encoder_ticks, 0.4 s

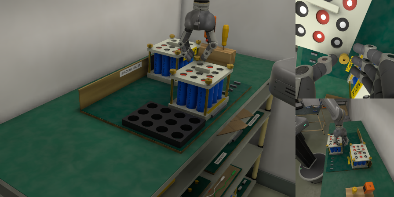R joints -28 39 -30 103 12 53 -71, 608 41 174, 0 0 -100, 75 66 0, 31, tips 0 -28 176, 30 26 178, 0 26 178, -30 26 178. Torso joints 838. Base. Camera -393 843 623, 77 -45 -45, -50 -87 2
1732,2494,1704,3215,2188,2649,1240,31,0,-28,176,30,26,178,0,26,178,-30,26,178,838,0,0,2048

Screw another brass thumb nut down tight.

1855,2459,1867,3219,2055,2613,740,32,0,-29,176,30,26,177,0,26,178,-30,26,178,838,0,0,2048
